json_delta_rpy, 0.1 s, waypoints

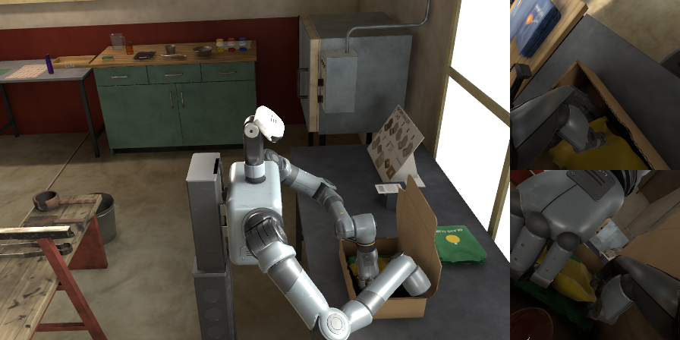R 532 -27 64, 12 43 -90, -5 90 43, 32, tips 17 22 123, 26 71 125, 6 71 124, -15 70 121. L 415 -38 61, 11 43 -90, -6 90 42, 29, tips 17 -24 123, 26 -70 125, 6 -70 125, -15 -70 121. Base. Camera 91 -1305 1210, -3 87 -48, 100 1 -4

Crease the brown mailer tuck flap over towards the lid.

{"right": {"position": {"x": 0.2, "y": -14.9, "z": 9.3}, "rotation": {"roll": -0.5, "pitch": -0.3, "yaw": -0.1}, "thumb": {"thumb_x": -0.1, "thumb_y": 0.1, "thumb_z": 0.0}, "index": {"index_x": 0.4, "index_y": 0.2, "index_z": 0.0}, "middle": {"middle_x": 0.0, "middle_y": 0.1, "middle_z": 0.0}, "ring": {"ring_x": -0.1, "ring_y": -0.3, "ring_z": -0.1}}, "left": {"position": {"x": 0.7, "y": -16.0, "z": 8.3}, "rotation": {"roll": -0.3, "pitch": -0.5, "yaw": 0.3}, "thumb": {"thumb_x": -0.2, "thumb_y": 0.3, "thumb_z": 0.0}, "index": {"index_x": 0.4, "index_y": -0.3, "index_z": 0.1}, "middle": {"middle_x": 0.0, "middle_y": -0.5, "middle_z": 0.0}, "ring": {"ring_x": -0.5, "ring_y": -0.2, "ring_z": 0.1}}, "base": {"forward": 0.2, "left": 0.0, "turn_left": 0.0}}
